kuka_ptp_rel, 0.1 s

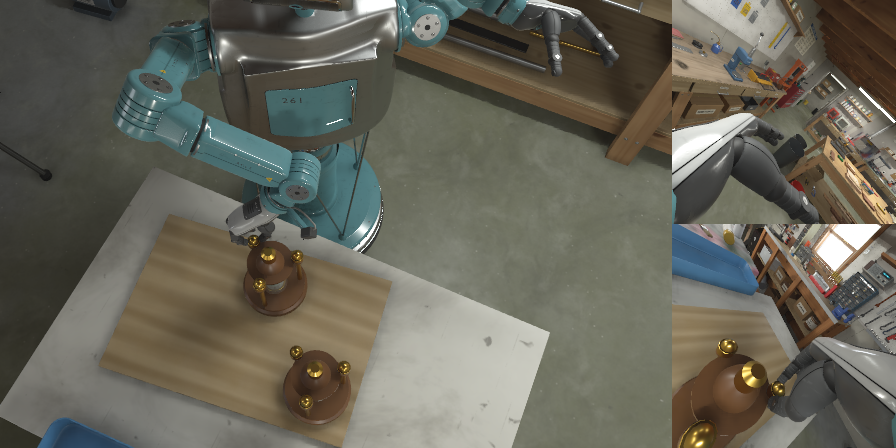R joints 138 14 -124 102 111 -99 160, 461 -165 169, 0 0 -100, 1 -100 0, 10, tips 13 28 124, 16 62 125, 7 44 64. L joints 38 132 20 134 -102 94 3, 382 423 499, 96 22 -15, 25 -94 23, 96, tips 15 12 123, 21 -106 124, 4 -106 125. Torso joints 251. Camera 1025 -99 1437, -41 7 -91, 16 99 0

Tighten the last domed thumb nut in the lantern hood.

R: PTP_REL {A1 1.32, A2 -2.76, A3 -4.40, A4 -4.26, A5 7.29, A6 0.79, A7 3.70}
R: GRIP(0.0)
L: PTP_REL {A1 0.24, A2 -0.11, A3 -0.08, A4 -0.07, A5 0.00, A6 0.03, A7 -0.22}
